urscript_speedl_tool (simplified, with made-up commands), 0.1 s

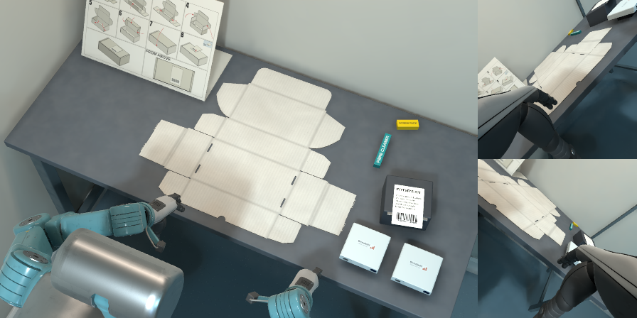R 121 1565 582, -1 100 -1, 51 1 86, 96, tips 15 -12 123, 21 106 124, 4 106 125. L -202 1589 783, 0 100 0, -51 0 -86, 96, tips 15 12 123, 21 -106 124, 4 -106 125. Base. Camera 2454, -1 85 52, 100 1 0

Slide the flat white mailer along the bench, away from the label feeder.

right: speedl(in_tool([0.000, 0.000, 0.000, 0.00, 0.00, 0.00]), a=5)
right: rq_move(0)
right: set_thumb([0.000, 0.000, 0.000])
right: set_index([0.000, 0.000, 0.000])
right: set_middle([0.000, 0.000, 0.000])
left: speedl(in_tool([0.000, 0.000, 0.000, 0.00, 0.00, 0.00]), a=5)
left: rq_move(0)
left: set_thumb([0.000, 0.000, 0.000])
left: set_index([0.000, 0.000, 0.000])
left: set_middle([0.000, 0.000, 0.000])
set_base([0.000, 0.000, 0.00])
